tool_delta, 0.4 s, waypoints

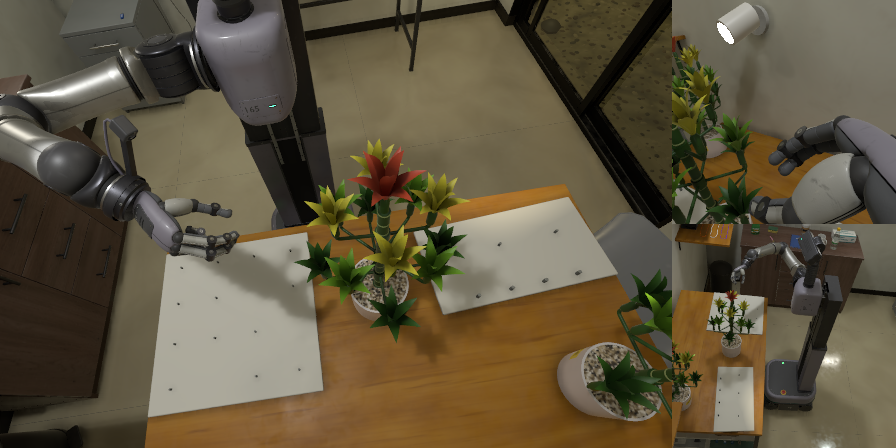R -190 406 221, 79 56 26, 31 0 -95, 29, tips 12 19 105, 20 60 105, 6 61 105, -8 34 55. Base. Camera 807, -8 88 47, 100 9 0

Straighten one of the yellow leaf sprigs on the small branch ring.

done
